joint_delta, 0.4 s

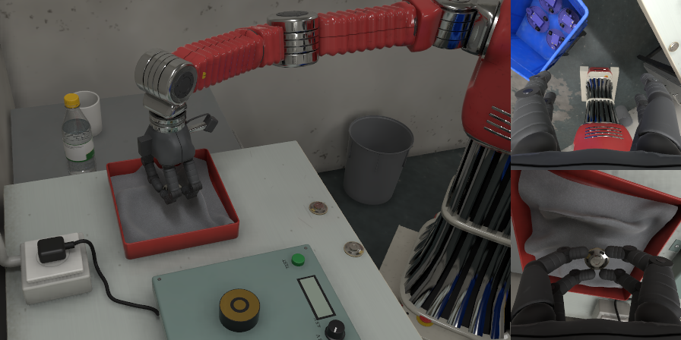R joints 99 49 -69 41 -105 100 110, 645 -572 51, 0 0 -100, 49 87 0, 20, tips 19 -17 131, 18 20 131, -18 12 129, -18 -9 130. L joints 122 20 -77 87 -72 110 -18, 520 55 249, 0 0 -100, 0 -100 0, 126, tips 18 74 147, 18 -74 147, -18 -74 147, -18 74 147. Torso joints 242. Camera 1306 -129 762, -71 -30 -64, -44 90 6

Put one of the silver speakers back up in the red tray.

R465523505548510480524485t500506497i500490494m500495498r500507497 L500501500500500500500500
